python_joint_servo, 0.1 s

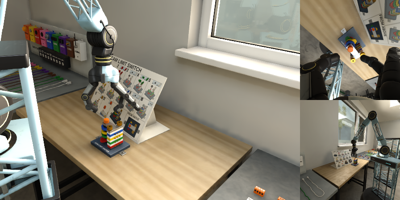R joints 38 17 -20 132 1 37 48, 284 -376 162, -13 3 -99, -29 -96 1, 59, tips 0 -42 166, 30 116 164, 0 41 169, -30 125 157. Torso joints 550. Camera -610 -166 636, 83 -37 -43, -39 -92 3
arm.servo_j([0.660, 0.304, -0.354, 2.299, 0.021, 0.649, 0.843])
arm.gripper.move(0.059)
arm.move_thumb(0.000, -0.042, 0.166)
arm.move_index(0.030, 0.116, 0.164)
arm.move_middle(0.000, 0.041, 0.169)
arm.move_ring(-0.030, 0.125, 0.157)
torso.move(0.550)

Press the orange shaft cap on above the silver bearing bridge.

arm.servo_j([0.645, 0.180, -0.369, 2.332, 0.006, 0.708, 0.847])
arm.move_index(0.030, 0.122, 0.159)
arm.move_middle(0.000, 0.040, 0.169)
